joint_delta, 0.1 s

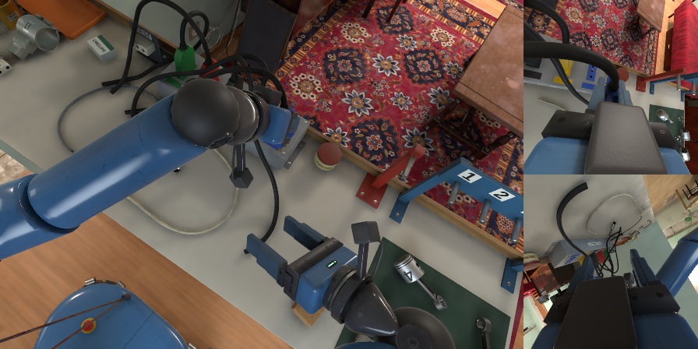R joints 21 15 99 65 -110 130, 522 -183 1035, 16 85 -51, -87 37 34, 68. L joints -29 32 84 -12 -70 40, 696 -82 1057, 71 -18 -68, 6 -95 32, 22. Torso joints 730. Camera 392 -179 1485, 40 15 -90, 58 -80 13

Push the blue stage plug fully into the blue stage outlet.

L492532419413543485487
